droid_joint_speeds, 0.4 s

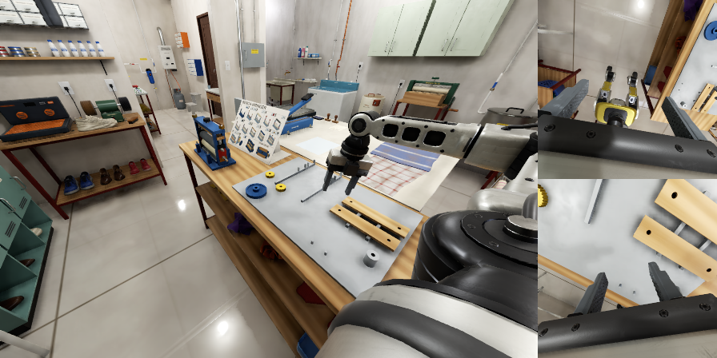R joints 75 102 -79 103 97 -82 48, 316 -513 150, 8 9 -99, -73 -67 -12, 62. L joints 151 -5 -127 43 -22 113 -139, 403 16 531, 0 0 -100, 0 -100 0, 110. Torso joints 466. Base. Head -40 34. Camera 108 -57 497, 63 -53 -56, -64 -77 0

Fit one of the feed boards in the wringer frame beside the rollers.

[-0.06, 0.23, -0.22, -0.03, 0.13, 0.18, -1.02, 0.44, 0.00, 0.00, 0.00, 0.00, 0.00, 0.00, 0.00, 0.00, 0.000, 0.000, 0.000, 0.000, 0.00, 0.00]
